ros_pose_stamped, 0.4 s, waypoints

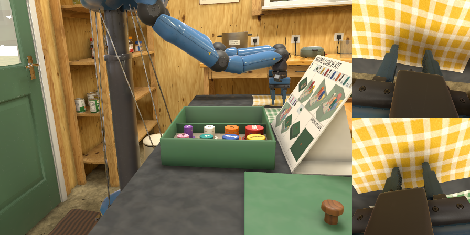R 660 -29 13, 0 0 -100, 97 -24 0, 40. L 701 139 28, -1 0 -100, -97 24 1, 46. Base. Camera 211 -1473 357, -4 96 -27, 100 3 -5
right_pose: {position: {x: 0.6602, y: -0.0286, z: 0.0132}, orientation: {x: -0.787, y: -0.616, z: -0.001, w: 0.000}}
right_gripper: {position: 0.0399}
left_pose: {position: {x: 0.7005, y: 0.1387, z: 0.0280}, orientation: {x: 0.615, y: -0.788, z: -0.001, w: 0.003}}
left_gripper: {position: 0.0461}
base: {forward: 0.0000, left: 0.0000, turn_left: 0.000}

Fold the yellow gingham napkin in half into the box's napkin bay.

right_pose: {position: {x: 0.6604, y: -0.0287, z: 0.0088}, orientation: {x: -0.788, y: -0.616, z: -0.001, w: 0.000}}
right_gripper: {position: 0.0351}
left_pose: {position: {x: 0.7014, y: 0.1387, z: 0.0271}, orientation: {x: 0.615, y: -0.788, z: -0.001, w: 0.004}}
base: {forward: -0.0001, left: -0.0002, turn_left: 0.000}
